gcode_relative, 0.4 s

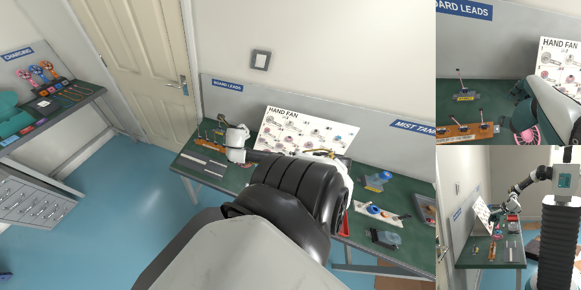R 322 -501 961, 44 -10 -89, -10 -99 6, 23, tips 15 20 125, 15 74 126, 7 44 74, -10 40 66, -21 39 59. Base. Head -48 52. Camera 41 -61 1540, 41 -45 -79, -74 -67 0

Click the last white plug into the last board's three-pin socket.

G91 G1 X-28.3 Y-4.7 Z15.1 A-7.9 B-2.7 C0.2 S26.7
